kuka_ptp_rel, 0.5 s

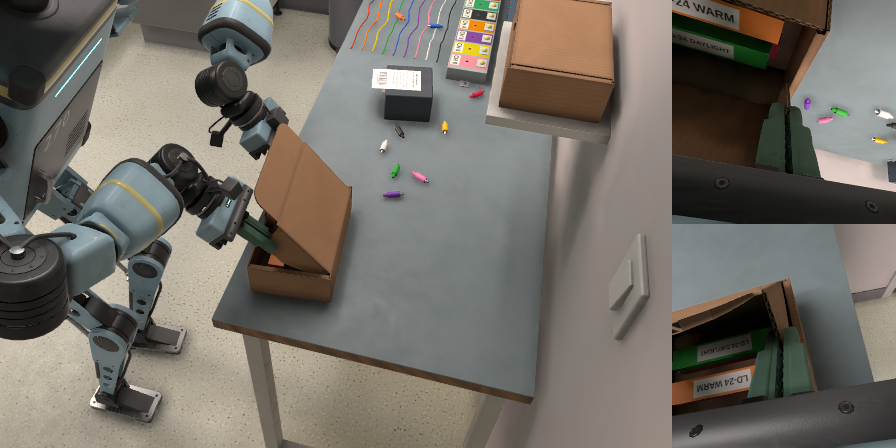R joints 123 43 -110 129 35 -77 101, 530 -162 933, 74 1 -67, -2 -100 -3, 3. L joints 132 18 -113 114 -123 75 109, 526 44 933, 61 1 -79, -6 100 -3, 2. Torso joints 404. Base. Camera 770 -811 1760, -13 65 -75, 98 19 0

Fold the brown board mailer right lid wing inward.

R: PTP_REL {A1 -4.27, A2 -0.16, A3 -3.40, A4 2.89, A5 -15.00, A6 -3.83, A7 6.37}
R: GRIP(4.0)
L: PTP_REL {A1 -1.62, A2 -1.50, A3 -2.87, A4 3.24, A5 -8.90, A6 3.16, A7 7.38}
L: GRIP(0.2)
